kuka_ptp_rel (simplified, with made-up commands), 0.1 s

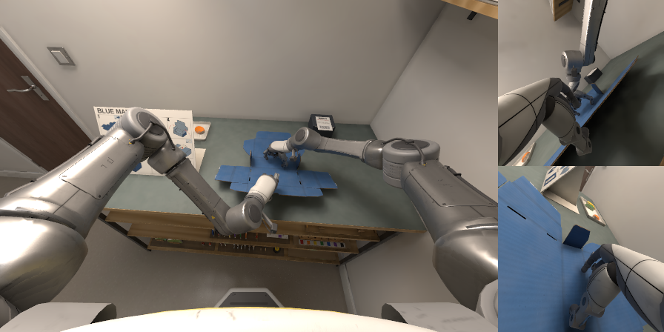R joints 61 37 -90 53 -52 26 123, 721 -124 14, 2 2 -100, 57 82 3, 48, tips 12 5 128, 16 91 132, 7 47 80, -11 44 71. L joints 77 21 -125 112 -15 -83 125, 513 -81 95, 47 -14 -87, -75 45 -48, 28, tips 15 -20 122, 17 -81 123, 7 -47 80, -11 -44 71. Torso joints 868. Base. Head 0 50. Camera 130 -1 701, 64 0 -77, 0 -100 0

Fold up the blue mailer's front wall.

R: PTP_REL {A1 -0.07, A2 -0.07, A3 0.05, A4 -0.12, A5 0.03, A6 0.02, A7 -0.11}
R: GRIP(48.4)
L: PTP_REL {A1 -1.20, A2 -0.38, A3 -0.20, A4 -0.91, A5 0.60, A6 0.84, A7 0.68}
L: GRIP(26.9)
